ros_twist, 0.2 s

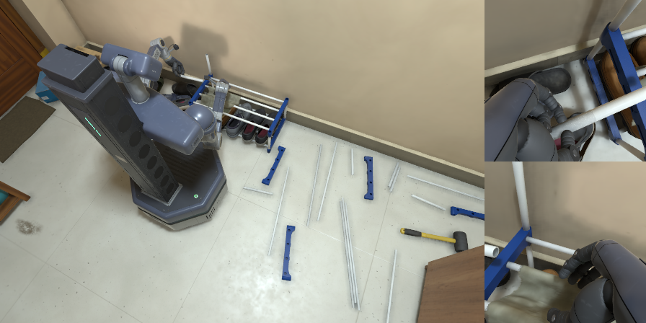R 579 64 270, 0 50 -87, 100 2 1, 40, tips 15 19 125, 21 74 125, 4 75 125, -13 75 122, -28 77 110. L 570 330 273, -51 -48 -72, -81 -4 59, 2, tips 19 -35 106, 18 -59 107, 6 -45 63, -10 -43 55, -22 -42 51. Base. Camera -406 -697 1586, 40 26 -88, 46 -89 -5

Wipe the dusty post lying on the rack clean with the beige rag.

right_twist: {linear: {x: -0.002, y: -0.021, z: 0.081}, angular: {x: 0.00, y: 0.00, z: 0.00}}
right_gripper: {position: 0.040}
right_thumb: {thumb_x: 0.000, thumb_y: 0.000, thumb_z: 0.000}
right_index: {index_x: 0.000, index_y: 0.000, index_z: 0.000}
right_middle: {middle_x: 0.000, middle_y: 0.000, middle_z: 0.000}
right_ring: {ring_x: 0.000, ring_y: 0.000, ring_z: 0.000}
right_little: {little_x: 0.000, little_y: 0.000, little_z: 0.000}
left_twist: {linear: {x: 0.000, y: 0.000, z: 0.000}, angular: {x: 0.00, y: 0.00, z: 0.00}}
left_gripper: {position: 0.000}
left_thumb: {thumb_x: 0.000, thumb_y: 0.000, thumb_z: 0.000}
left_index: {index_x: 0.000, index_y: 0.000, index_z: 0.000}
left_middle: {middle_x: 0.000, middle_y: 0.000, middle_z: 0.000}
left_ring: {ring_x: 0.000, ring_y: 0.000, ring_z: 0.000}
left_little: {little_x: 0.000, little_y: 0.000, little_z: 0.000}
cmd_vel: {linear: {x: 0.000, y: 0.000}, angular: {z: 0.00}}
